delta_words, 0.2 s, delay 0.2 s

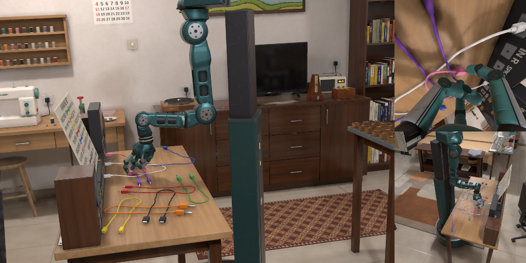R -315 601 1870, -52 82 24, -74 -57 35, 34, tips 0 30 106, 20 12 153, -20 12 152. Base. Camera 628, -1 23 97, 100 5 0

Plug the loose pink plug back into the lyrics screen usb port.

R down 4 tipaway 0 close 1t500500500i500500500m500500500 B500500500
